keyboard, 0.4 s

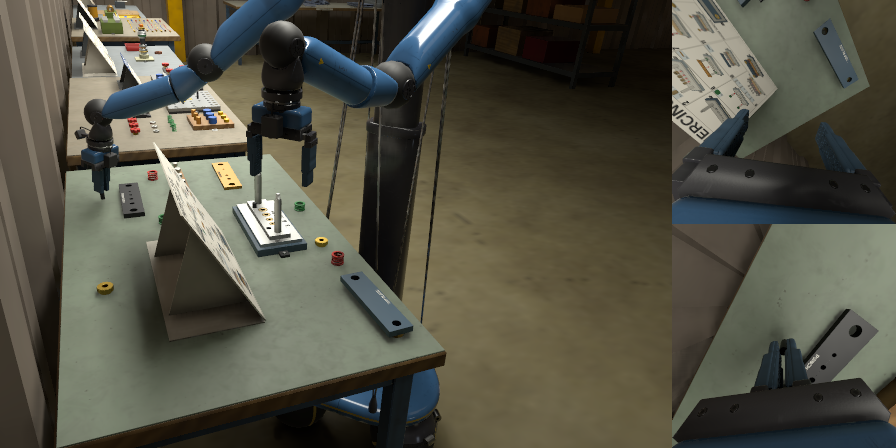R -643 643 1466, -13 99 5, 39 0 92, 10. L -80 365 935, 0 100 0, 93 0 -38, 94. Base. Camera 691, 2 44 90, 100 -5 0

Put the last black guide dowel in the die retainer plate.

R> d25 r30 s6 k2 e15 l1 x10
